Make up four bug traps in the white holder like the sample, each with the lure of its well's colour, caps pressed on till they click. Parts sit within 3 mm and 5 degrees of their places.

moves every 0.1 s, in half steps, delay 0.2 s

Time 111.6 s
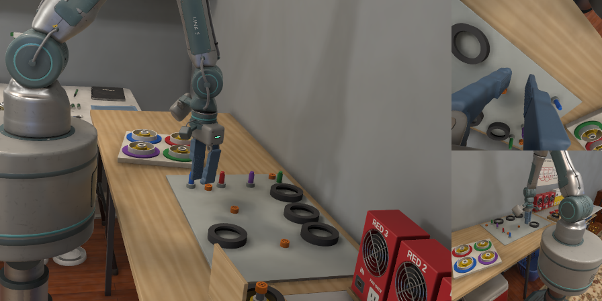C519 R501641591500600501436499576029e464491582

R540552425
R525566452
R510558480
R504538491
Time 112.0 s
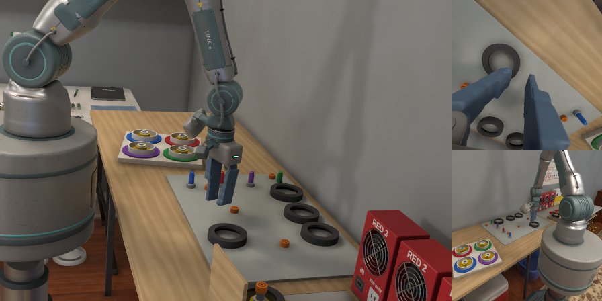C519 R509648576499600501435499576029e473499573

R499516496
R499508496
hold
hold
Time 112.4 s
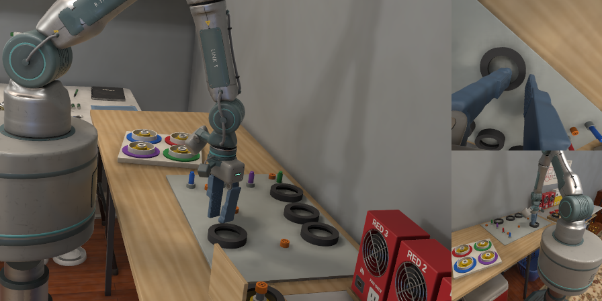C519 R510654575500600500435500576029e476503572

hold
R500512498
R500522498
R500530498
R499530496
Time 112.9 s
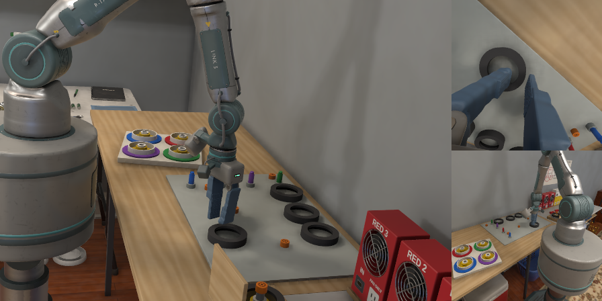C519 R510656575500600500435500576029e478504573

R499528496
R501520496
R501514496
R501508496
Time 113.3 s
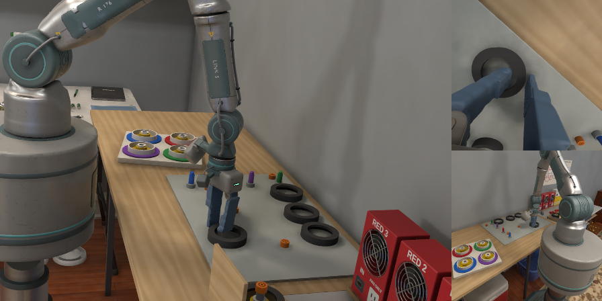C519 R510661575499600500435500576029e481508572

hold
R499502496
R499502496500500500471
hold
hold
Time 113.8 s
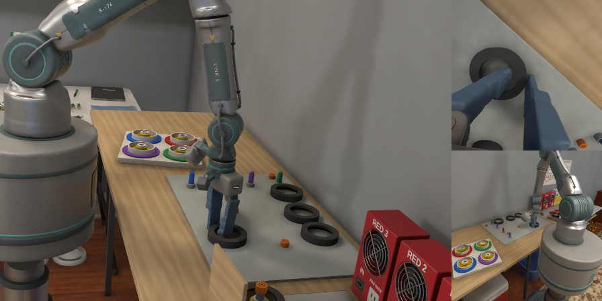C519 R511662575500600500435500576029e481509572

hold
hold
hold
R499476496
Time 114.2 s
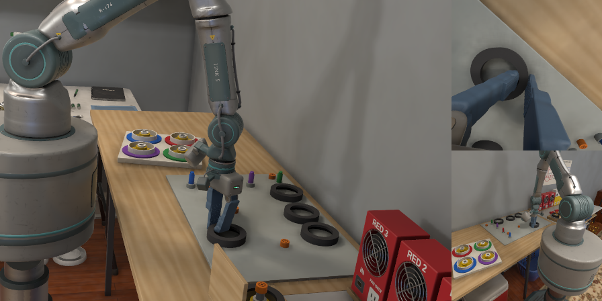C519 R511662575500600500435500576016e481509572

R498450500
R493428518
R486428542
R480444573
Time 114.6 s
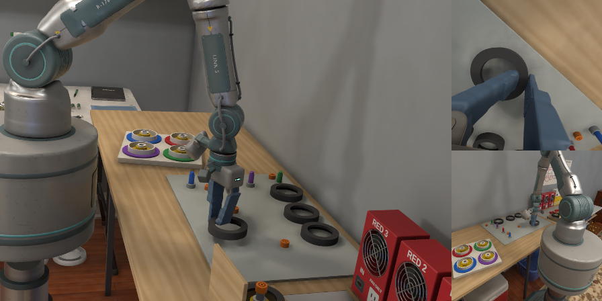C519 R510654576500600500435500576016e476502574

R475468599
R472488612
R473498616
R470502614
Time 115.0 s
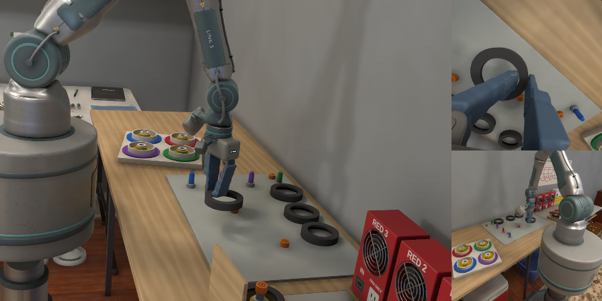C519 R506645594500600499435501576016e469495586

R471502616
R471500616
R471500616
R470502614
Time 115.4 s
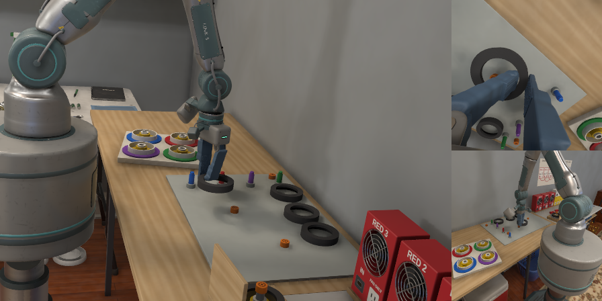C519 R500645618500600498435501576016e465494601

R471502616
R471502616
R471502616
R471502616
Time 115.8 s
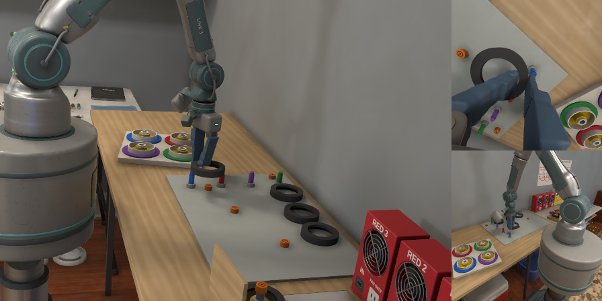C519 R494645641500600498435501576016e460495615

R471502616
R471500616504498501500
R473500616
R471502616
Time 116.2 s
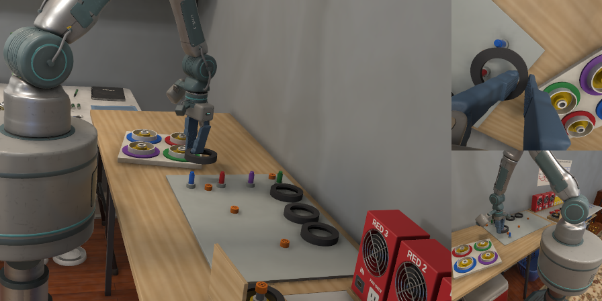C519 R487645668500600499435501576016e454498627

R471502616
R471502618
R471500616
R471502616
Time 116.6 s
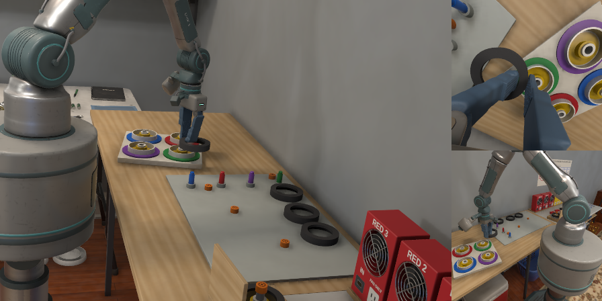C519 R483645688500600499435501576016e449503639

R471500616
R471502616
R472504612
R474512603
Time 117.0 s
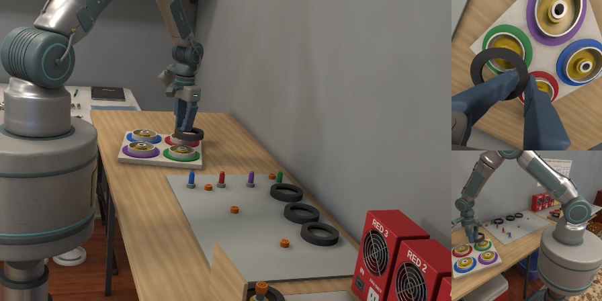C519 R477645712500600499435501576016e444510650

R477518588
R485522556
R492522522
R498514500
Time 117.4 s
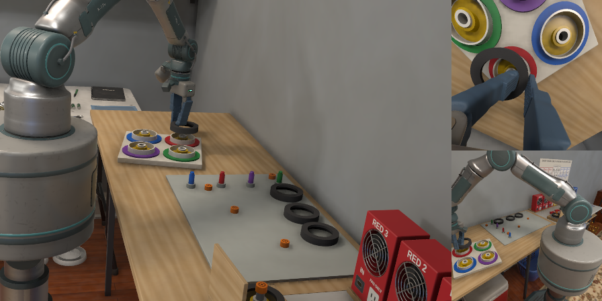C519 R472649731500600499435501576016e441520659

hold
hold
hold
hold
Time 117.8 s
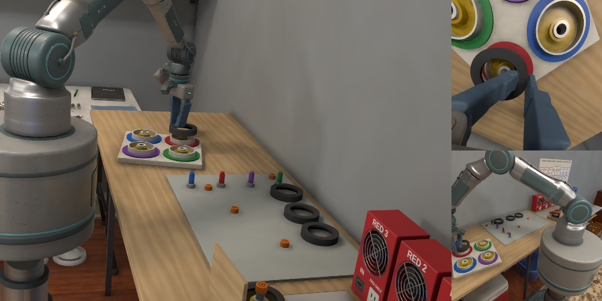C519 R472650731500600500435500576016e441521660

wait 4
R500508498
R502514498
R502518498
R499516496
R499514496
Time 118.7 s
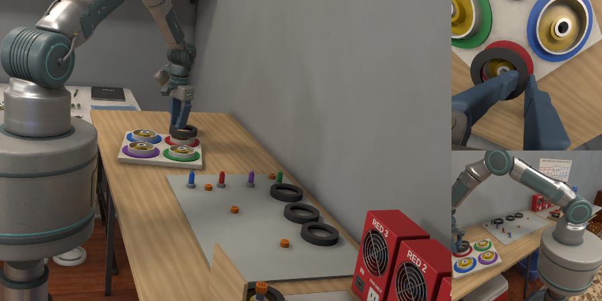C519 R472652731500600500435500576016e442523661

R499510496
R499508496
R499508496
hold
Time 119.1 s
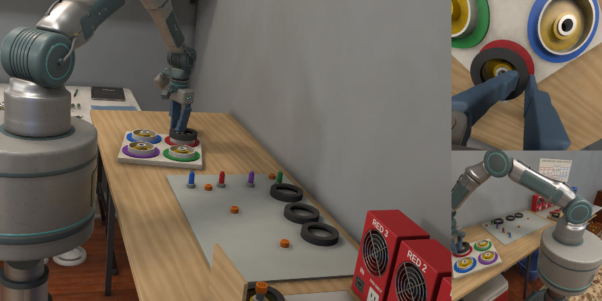C519 R472655731500600500435500576016e442525661

hold
hold
R497502496
R497504496
hold
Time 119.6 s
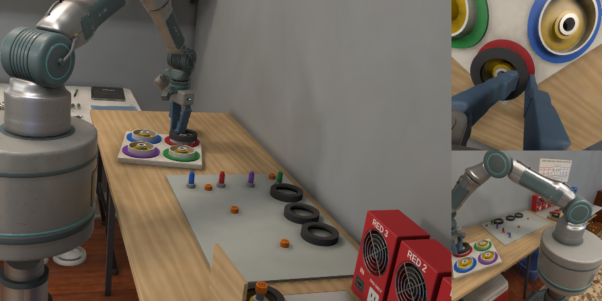C519 R472656731500600500435500576016e442525661

R499502496
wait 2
R498500498500500500510
R496500501500500500505
hold
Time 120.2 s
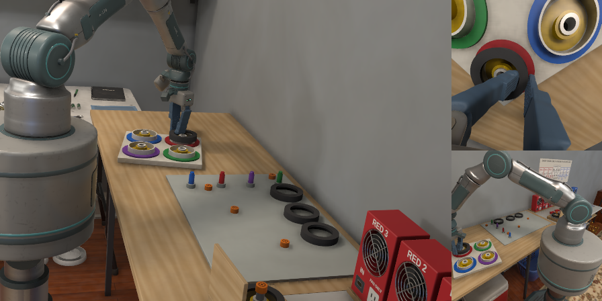C519 R472656731500600500435500576016e442526662

hold
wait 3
R497478496
R497454496
R501438494
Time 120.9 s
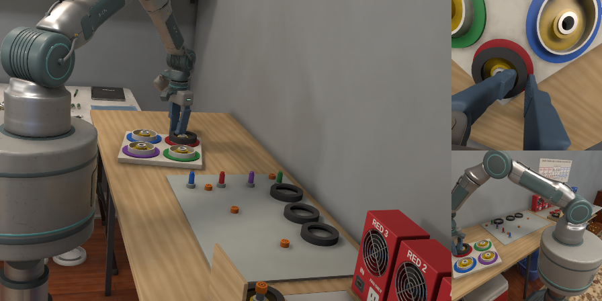C519 R472656732500600500435500576021e442525662

R505442487500500500509
R525454462
R546464437
R564478413
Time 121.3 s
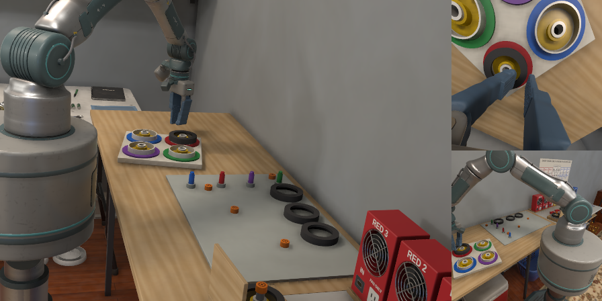C519 R473645730500600500435500576021e441517657

R571488406
R571498400
R572500402
R572500402
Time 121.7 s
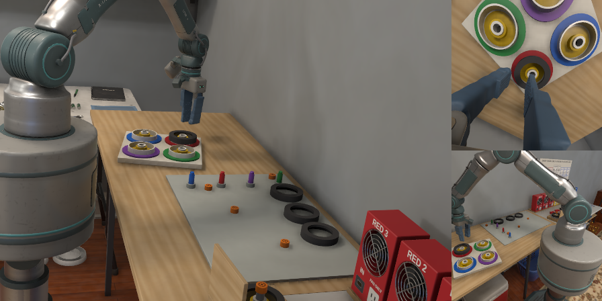C519 R485640714500600500435500576030e448510647

R572500402
R571502400
R572500402
R570502402
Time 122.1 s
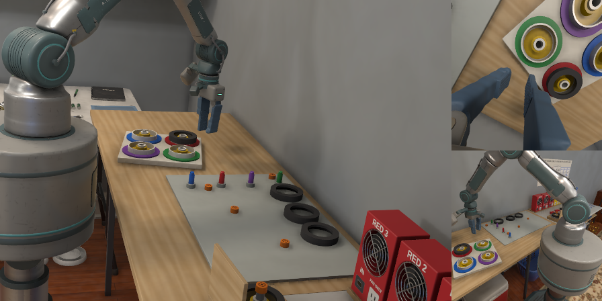C519 R500640695500600501435499576030e457508637

R572500402
R571502400
R571500400
R570502402
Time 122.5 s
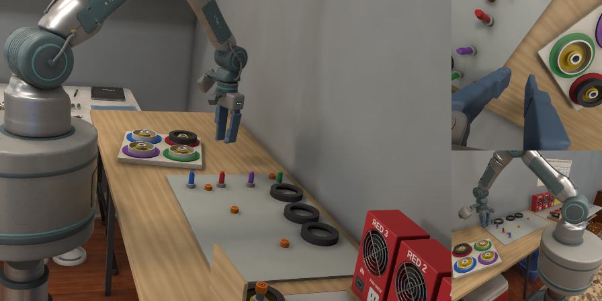C519 R515640676500600501435499576030e465507627

R570500402
R572502402
R572500402
R572502402
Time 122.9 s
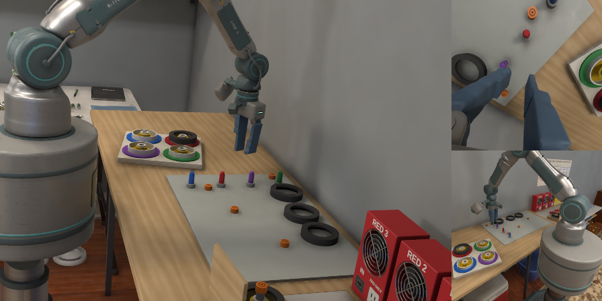C519 R529640657499600501435499576030e473508617

R572500402
R572504402
R570506402
R568518404
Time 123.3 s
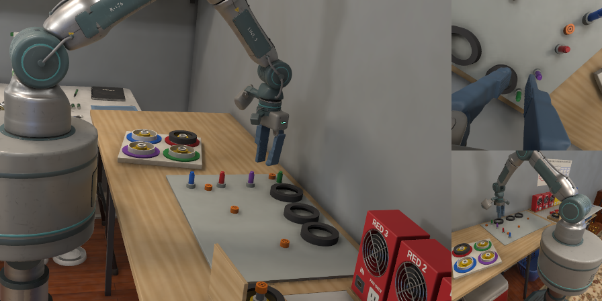C519 R546640636499600501435499576030e480512606

R565530411
R548552433
R526564460
R509556484
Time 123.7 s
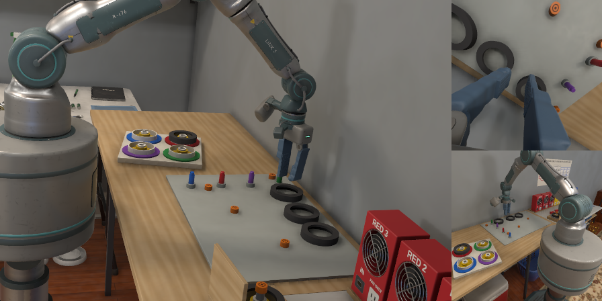C519 R559646619499600501435499576030e488522598

R501536496
hold
R498506498
hold
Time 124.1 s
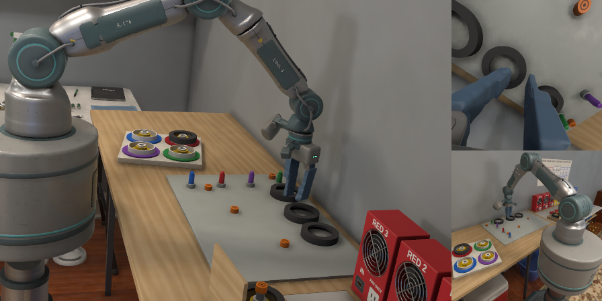C519 R560654617499600500435499576030e491527597

hold
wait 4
R498512498
R498522498
R498530498
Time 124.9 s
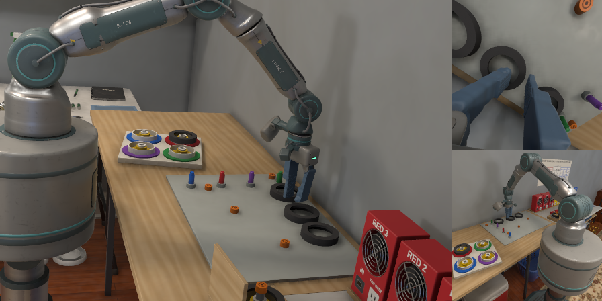C519 R560655617500600500435500576030e492527597

R500530498
R499526496
R501520496
R501512496
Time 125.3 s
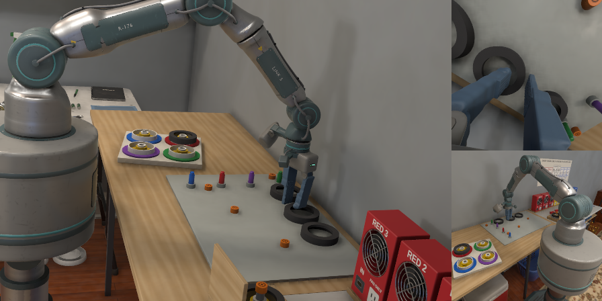C519 R560661617500600500435500576030e493531598

R499508496
hold
R497502496500500500470
hold
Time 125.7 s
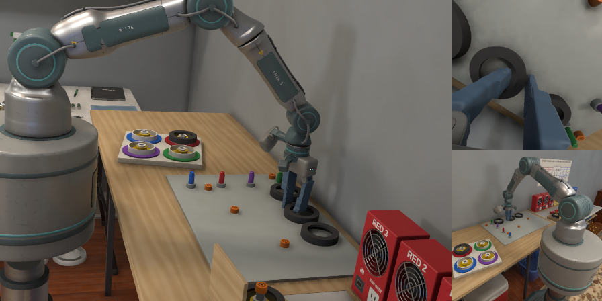C519 R560662617500600500435500576030e494532598

R500502498
hold
hold
hold
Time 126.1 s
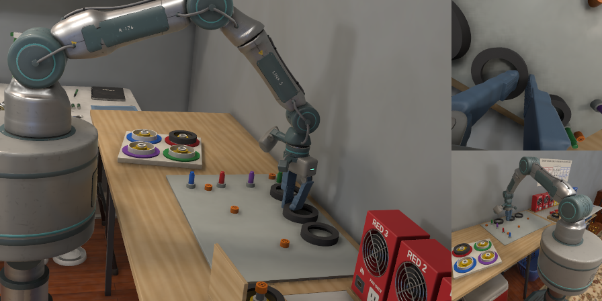C519 R560662617500600500435500576016e494532598

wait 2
R500474498
R496448501
R482426514
R461428530
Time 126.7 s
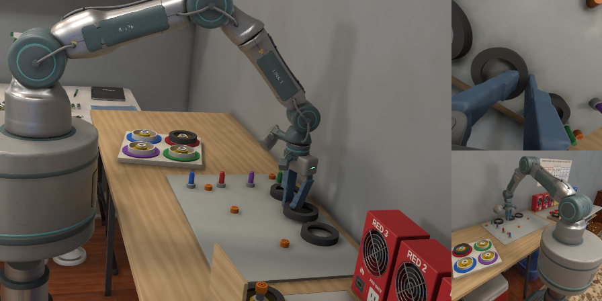C519 R560657617500600500435500576016e492529598

R440444555
R421468571
R411488582
R411496582
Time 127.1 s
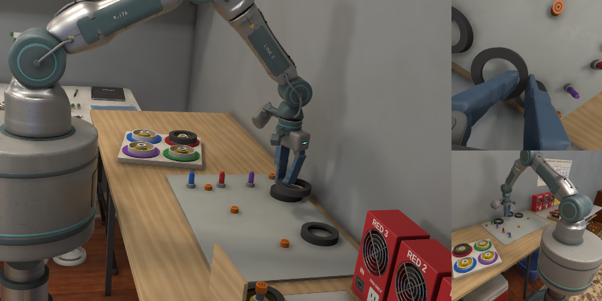C519 R549646627500600500435500576016e484516603

R411500582
R410502580
R411500582
R409500582
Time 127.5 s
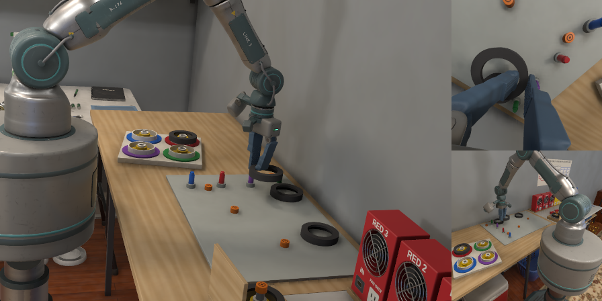C519 R529645646500600499435501576016e475509613

R409500584
R411502582
R411500582
R411500582
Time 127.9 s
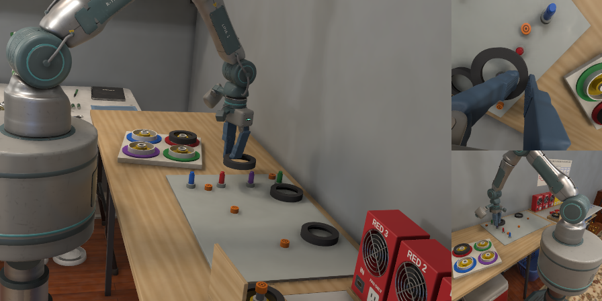C519 R511645663500600499435501576016e466505623

R409500582
R411502582
R411500582
R411500582502500502500
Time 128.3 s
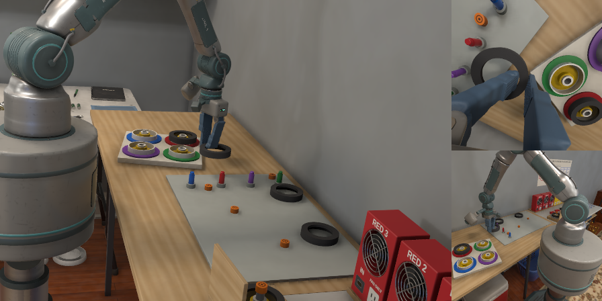C519 R495645678500600499435501576016e456503633

R411500582
R411500582
R411500582
R411500582
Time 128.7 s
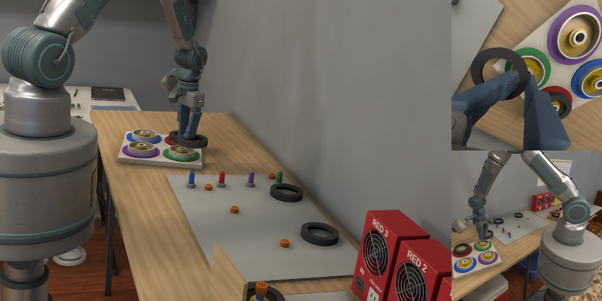C519 R477645694500600499435501576016e446503642

R409500582
R409502582
R411502582
R413504581
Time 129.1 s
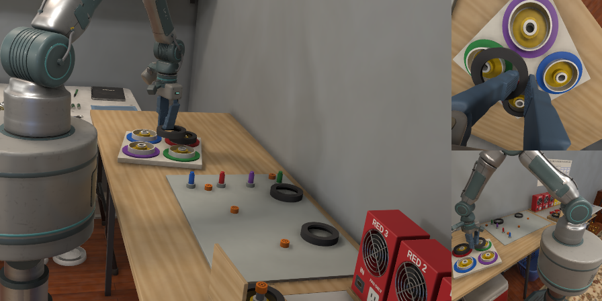C519 R457645713500600499435501576016e435505651

R418510576
R427518564
R455522540
R481520516
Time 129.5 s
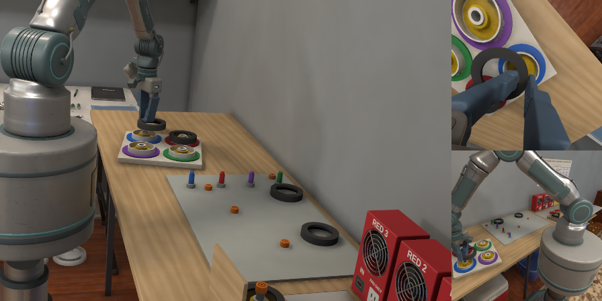C519 R441648728500600499435501576016e425511659

R496512501
R499504496
hold
hold
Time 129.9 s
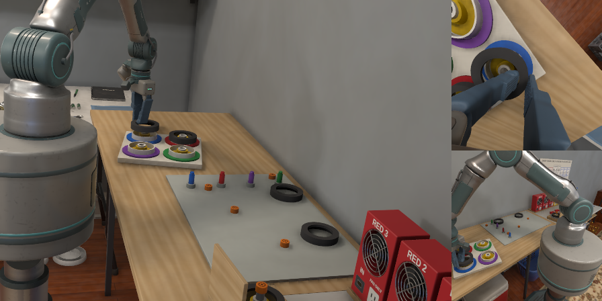C519 R440650729500600500435500576016e424513661

hold
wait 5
R501508496
R501514496
R501518496
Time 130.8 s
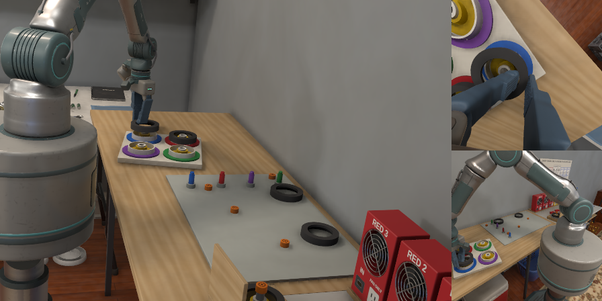C519 R440651729500600500435500576016e424513661

R499514496
R499514496
R499512496
R499510496
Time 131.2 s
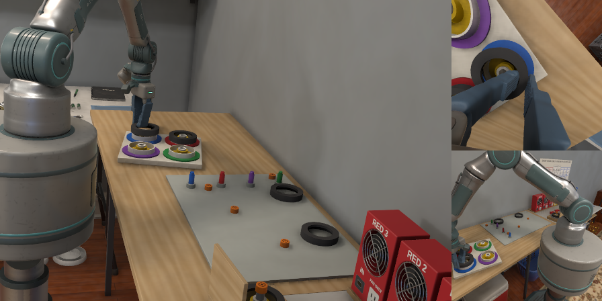C519 R440654729500600500435500576016e425515662

R499506496
R499504496
hold
hold
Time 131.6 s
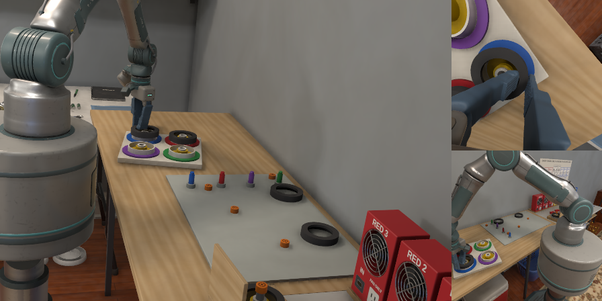C519 R440655729500600500435500576016e425516663

hold
R499504496
R499506496
hold
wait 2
